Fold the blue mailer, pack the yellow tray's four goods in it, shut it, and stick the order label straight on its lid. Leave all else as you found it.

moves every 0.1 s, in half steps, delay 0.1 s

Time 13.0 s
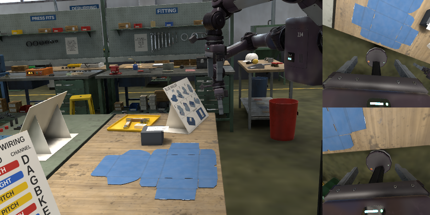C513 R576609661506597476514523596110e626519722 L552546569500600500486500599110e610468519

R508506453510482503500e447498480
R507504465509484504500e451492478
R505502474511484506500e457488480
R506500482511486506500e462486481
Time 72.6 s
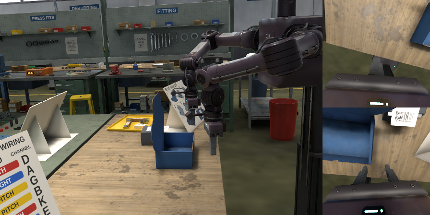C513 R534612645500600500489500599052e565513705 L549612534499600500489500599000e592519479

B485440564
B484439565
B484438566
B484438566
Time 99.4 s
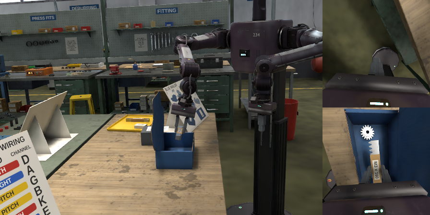C513 R518615615478597492403479513026e530518688 L608612597499600500429500570000e676519581

R495522504500500493500
R491548506502500487500
R491560506501500486500
R498562503501500486500
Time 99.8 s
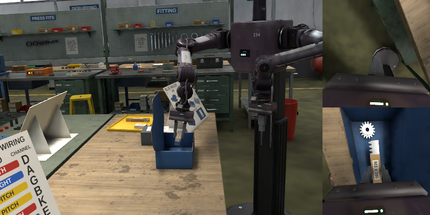C513 R516625615486599493402487512026e533524687 L608612597499600500429500570000e676519581

R499554504501500486500
R501546506501500486500
R501534506501500488500
R502522504500500493500
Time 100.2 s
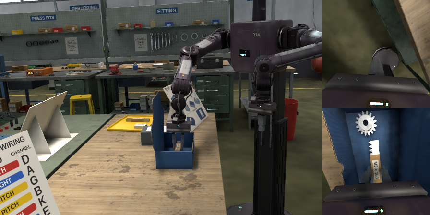C513 R516637615498600495401498512026e539533682 L608612597499600500429500570000e676519581

R500512503
R502510507498500499510
R502502507498500499507
hold
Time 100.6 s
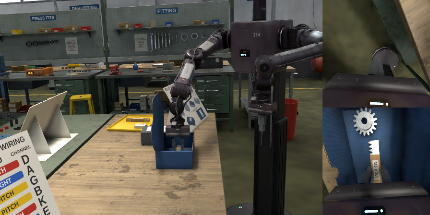C513 R515640614499600494401500512026e542536680 L608612597499600500429500570000e676519581

hold
hold
hold
hold
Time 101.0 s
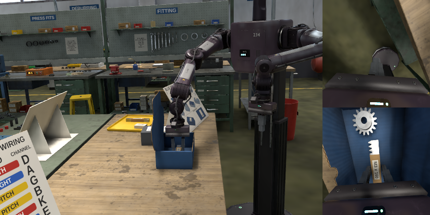C513 R515640614499600494401500512033e543536680 L608612597499600500429500570000e676519581

hold
hold
hold
hold
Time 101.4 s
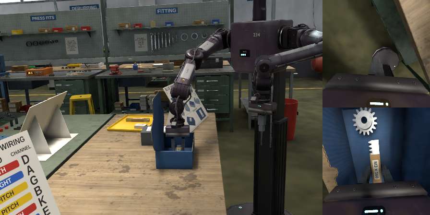C513 R515640614499600494401500512033e543536680 L608612597499600500429500570000e676519581

R503498510
hold
R504496508
hold
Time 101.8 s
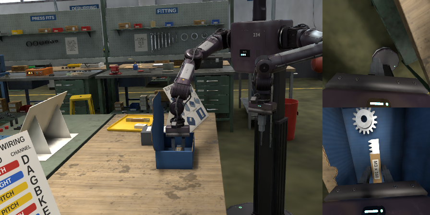C513 R516640615499600494401500512033e542536681 L608612597499600500429500570000e676519581

hold
R502458507
R501416508
R500398513502498501500e459434524
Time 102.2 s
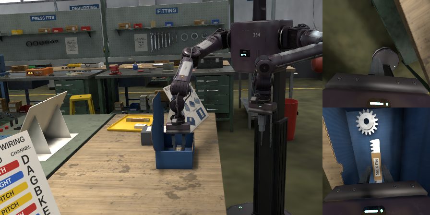C513 R516631615499600494401500512033e535530685 L608612597499600500429500570000e676519581

R509402522503494502500e466434525
R516404542504486505500
R523410565506476509500
R524418588507466510500e460434563 Le493500500
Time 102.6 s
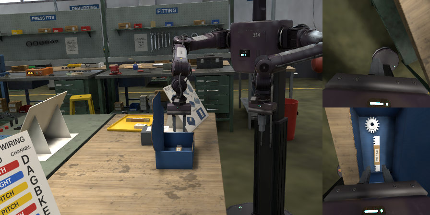C513 R519610623495600496400495501033e525515696 L608612597499600500429500570000e676520581

R520426606510460510500e468428566
R507436613511458506500e476424572
R492444617510460497515e479432587
R473452615507462490500e481454601
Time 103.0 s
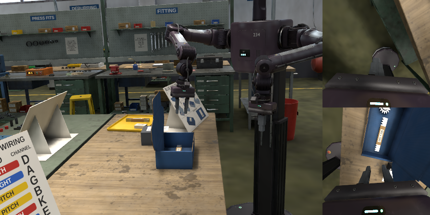C513 R521595647491600500405491471033e518498715 L608612597499600500429500570000e676520581

R454460611506462489500e485476606
R434470603502460487500e491490601
R420480595498462486500e498496592
R412492587497464488500e502506577
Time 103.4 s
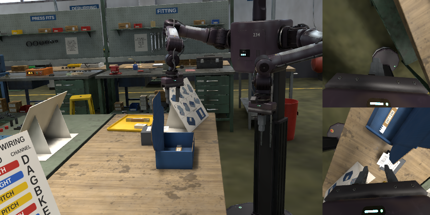C513 R507589669500600499417500444048e517495739 L608612597499600500429500570000e676520581

R409502581496464489500e503510555
R410514582494468491500
R415522586494470495500
R424530593496474499500
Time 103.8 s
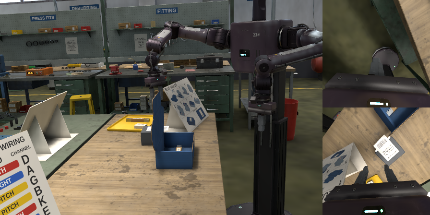C513 R487591688508600496434502425048e518498752 L608612597499600500429500570000e676520581

R435536599497478500500
R444542603499480502500e505536536
R452544607500482503500e507540538
R458546609500482503500e507538533
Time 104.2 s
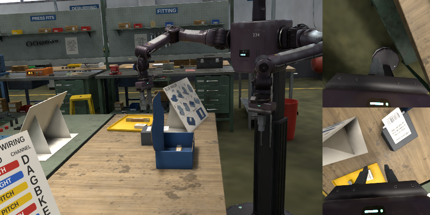C513 R474601711509600496447501415048e520506762 L608612597499600500429500570000e676520581

R461546608501482506500
R465548609502484507500
R468546609502484507500e510528523 Le494502501
R470546610501484508500e512528521
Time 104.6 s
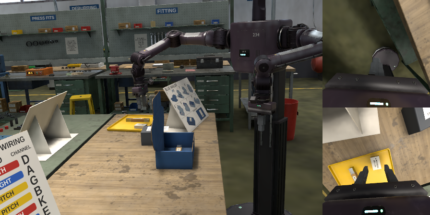C513 R465612736506600497458500409048e522512769 L608612597499600500429500570000e676520581

R470548613501484508500e506526515
R470548613502482507500
R474548608502482507500
R479534582502486507500
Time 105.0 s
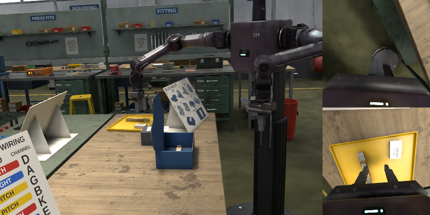C513 R458624761501600499471499404048e524517771 L608612597499600500429500570000e676520581

R486520555502490504500
R495512534502494504500
R499508522
R500502513
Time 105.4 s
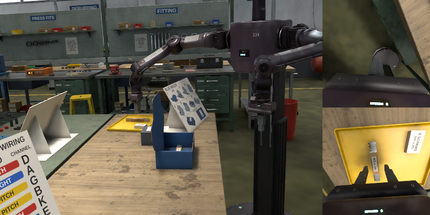C513 R456628770499600500476500403048e523519770 L608612597499600500429500570000e676520581

hold
hold
hold
hold
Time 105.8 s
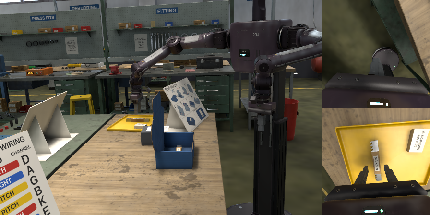C513 R456628771498600500476500403048e523519770 L608612597500600500429500570000e676520581

R504498498
R504498495
R506496492
hold
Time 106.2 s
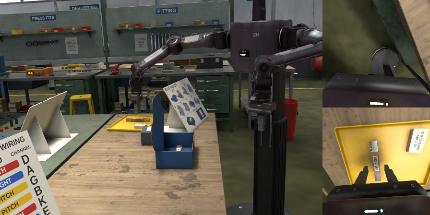C513 R456628770498600500476500403048e523519770 L608612597500600500429500570000e676520581

hold
hold
R505520504500498500500
R505540506500496500500
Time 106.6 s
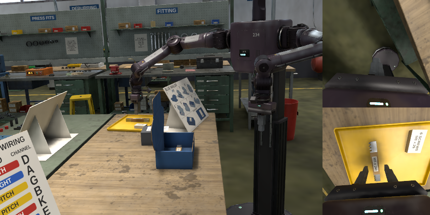C513 R456630770498600500476500403048e523520769 L608612597499600500429500570000e676520581

R504548505500496500500
R503544502500496500500
R503534500
R503522500
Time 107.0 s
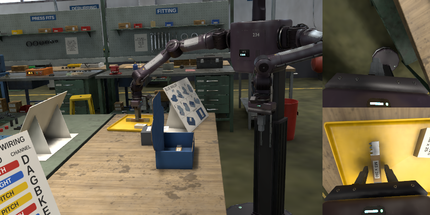C513 R456640771499600500479500402048e521527764 L608612597500600500429500570000e676520581

R504510501
R504500501
hold
R503496500499500502460
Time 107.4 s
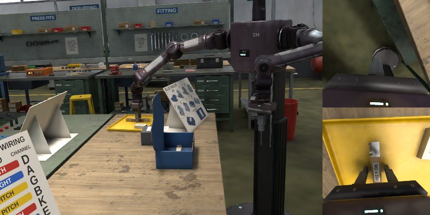C513 R456641771499600500479500402048e521528763 L608612597499600500429500570000e676520581

R503496500499500502460
R504496501500500500460
hold
hold
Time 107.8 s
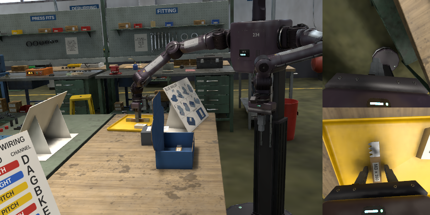C513 R456641771499600500479500402034e521527763 L608612597500600500429500570000e676520581

R503498500502500501466
hold
hold
hold
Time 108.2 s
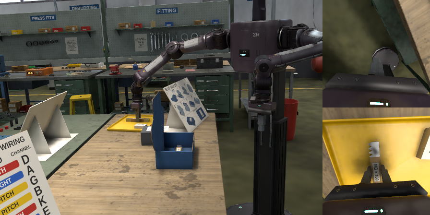C513 R456641771499600500479500402026e521527763 L608612597499600500429500570000e676520581

hold
hold
hold
R505458494500502500500
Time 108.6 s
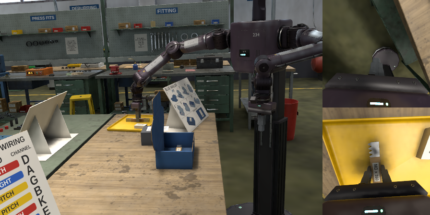C513 R456641771499600500479500402026e521528763 L608612597499600500429500570000e676520581

R506420482500504500500
R512408454499512502500
R521412423500520500500
R524418402498524499500
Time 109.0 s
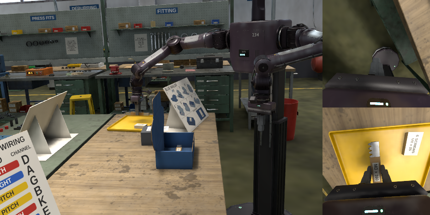C513 R458625761498600501470500405026e524517772 L608612598500600500429500570000e676520581

R525428394498526499500
R526436389498526499500
R527438388498524499500
R530440387500524497500
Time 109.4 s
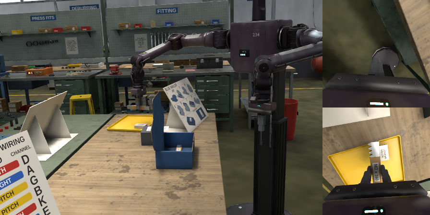C513 R463611737499600500452500412026e524514772 L608612597500600500429500570000e676520581

R534440388500524497500
R540444390498522499500
R544448388498518499500e481482453
R549456389500514497500e478470443
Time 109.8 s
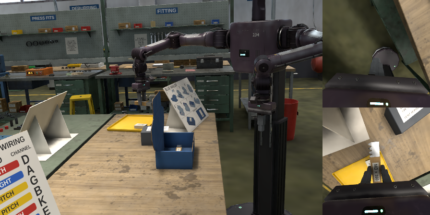C513 R470600712501600499438500422026e520512764 L608612597500600500429500570000e676520581

R556462392498512496500e481462438
R567470395497510498500e485470441
R576476402498508499500e488476443
R588488411500508500500e491476443
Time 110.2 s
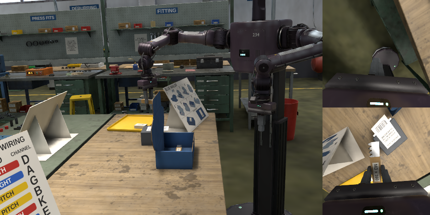C513 R484594688503600498432501427026e517505752 L608612597499600500429500570000e676519581

R595498421500512503500e492486444
R600508428501522506500e493498447
R600516428501534508500e492506434
R593524423498544509500e493516422
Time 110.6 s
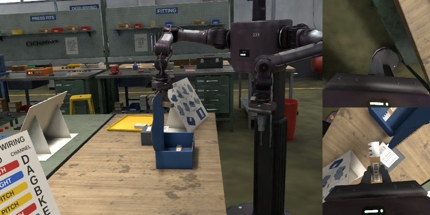C513 R505596671498600500420498440026e515504741 L608612597499600500429500570000e676519581

R582526411492548507500e498516416
R568530401490550503500e503520410
R554530393490550500500e512526398
R542530389492546497500
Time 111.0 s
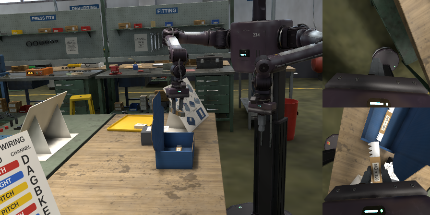C513 R520604648494600495404493474026e516508720 L608612597499600500429500570000e676520581

R532530389496542495500
R526530386502538494500
R519532392505534494500e569528369
R513524417506524495500e575512391
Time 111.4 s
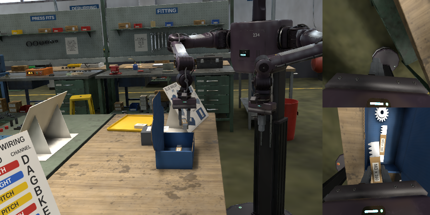C513 R525613623498600498400498504026e526516694 L608612597499600500429500570000e676520581

R505510444505516496500
R500502467503510500500
R499502484503506500500
R501498496
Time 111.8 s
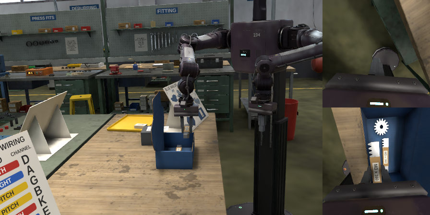C513 R526616613500600502401500512026e537519681 L608612597499600500429500570000e676520581

hold
R499494504
hold
R501500506
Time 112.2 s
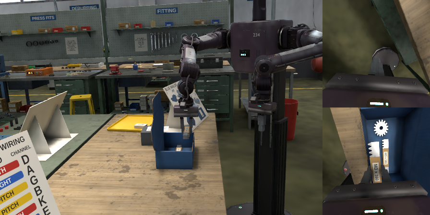C513 R526616612500600502401500513026e538519680 L608612597499600500429500570000e676520581

R502526504
R502552501
R502564501
R500564503
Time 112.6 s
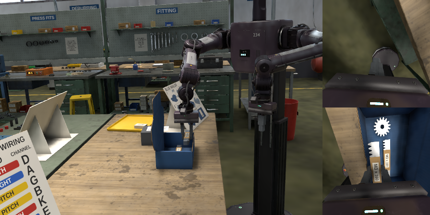C513 R526626612500600502401500513026e542526677 L608612597499600500429500570000e676520581

R502558507
R502548507
R502534507
R502520507
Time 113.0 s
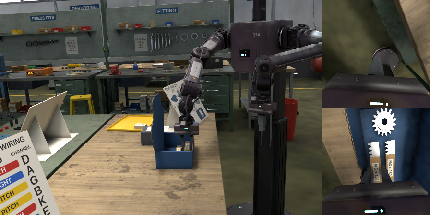C513 R526639612500600502401500513026e552536673 L608612597499600500429500570000e676520581

R502510507
R504508508500500500510
R503502510500500500507
hold
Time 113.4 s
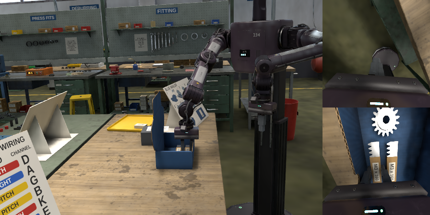C513 R526642611500600502401500513026e558540672 L608612597499600500429500570000e676519581

hold
hold
hold
hold
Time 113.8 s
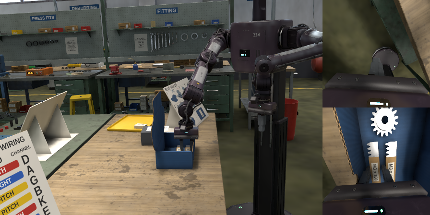C513 R525641611500600502401500513032e557540672 L608612597499600500429500570000e676520581

hold
R506464512e446460515
R506430512
R503408512
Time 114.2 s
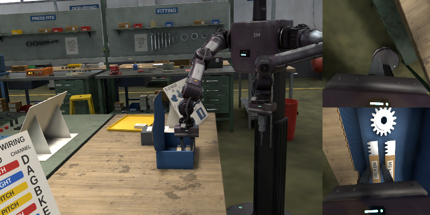C513 R526634611500600502401500513033e547532675 L608612597499600500429500570000e676520581

R502404521498502499500
R501406541e431432551
R501416568500504497500e429436571
R497426590499506494500e427448587
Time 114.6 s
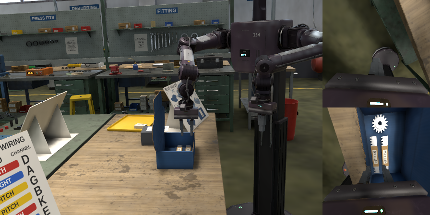C513 R526614620500600501401500514033e530516689 L608612597499600500429499570000e676519581

R494436604499506494500e435456599
R493444612499506494500e448452606
R490450616499508494500e458458611
R478458616499508494500e470474610
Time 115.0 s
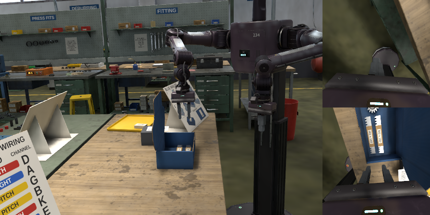C513 R525601643504600499402504519033e518506714 L608612597499600500429500570000e676520581

R464464613499508494500
R443474605501506496500
R423486592502504494500
R408494578500504493500
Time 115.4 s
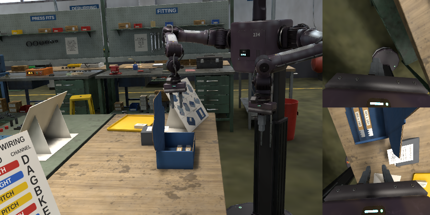C513 R513595666507600498403508524033e515504738 L608612597499600500429500570000e676519581

R403502572499504494500e503500545
R404510570498504496500e503502535
R404514570496504499540e503508532
R409524574494504501540e503514532
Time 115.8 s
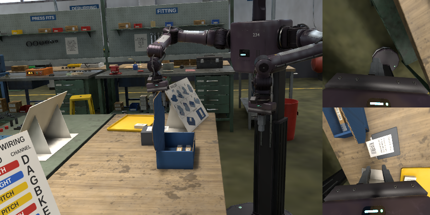C513 R491598682511599495404512526033e516505748 L608612597499600500429500570000e676519581

R417532577492506504540e505516536
R426542582490508507540e508520546
R435550586487508510530e513524550
R448556591488508513500e518524556
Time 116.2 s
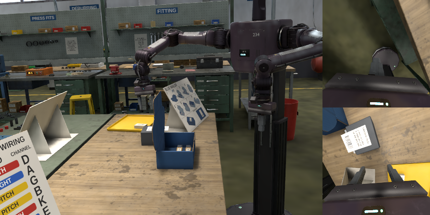C513 R474607700506599487405510530073e518510759 L608612597499600500429500570000e676519581

R459558594488508513500
R468560596488506513500
R474560598490504513500
R481548581493504512500
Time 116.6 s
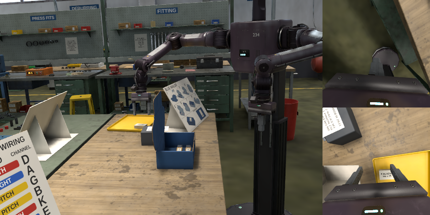C513 R465621722496598478406504534081e524515772 L608612597499600500429500570000e676520581

R489532557496502509500
R497520538496500505500
R499514524498500503500
R500506513
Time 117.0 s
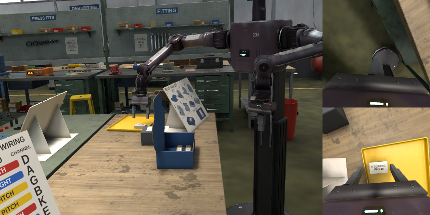C513 R463627732492597475406501534081e526517775 L608612597499600500429500570000e676520581

hold
hold
R502514504500500500497
R500532510
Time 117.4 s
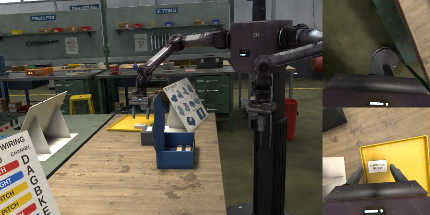C513 R463629733491597475406501535081e526517775 L608612597499600500429500570000e676520581

R501542508
R500540503e491524478
R503532500e492522481
R506524502
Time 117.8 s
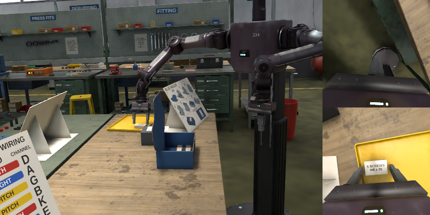C513 R463638734492597476406501535078e524521771 L608612597500600500429500570000e676520581

R503514500
R504510501
hold
hold
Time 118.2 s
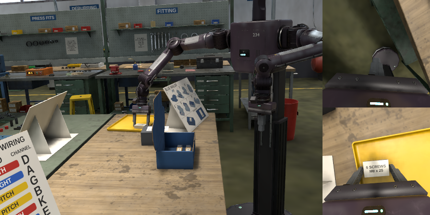C513 R463641734492597475406501535078e523522769 L608612597499600500429500570000e676520581

R502498501500500503460
R502498501500500503460
R503496500500500500460
hold
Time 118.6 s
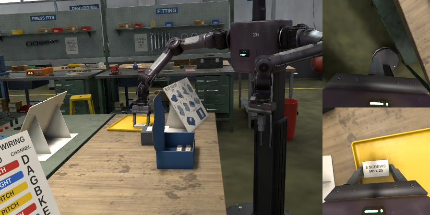C513 R463641734491597476406500535070e523522770 L608612597499600500429500570000e676520581

R503498500500500500460
R503498500500500500490
R503498500500500500490
R503498500500500500490
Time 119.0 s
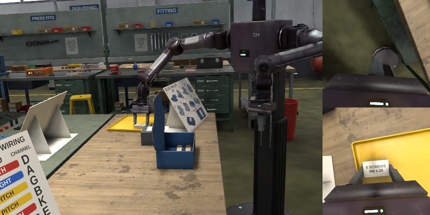C513 R463641734491597476406500535069e523522770 L608612597499600500429500570000e676520581

hold
hold
hold
hold
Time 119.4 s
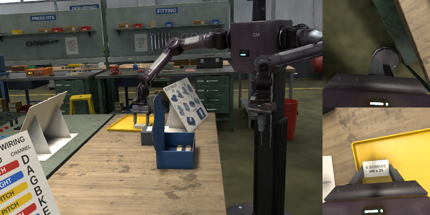C513 R463641734491597476406500535069e523522770 L608612597499600500429500570000e676520581

R504458498
R504418491501502498500
R510402470501506496500
R515404446503510492500
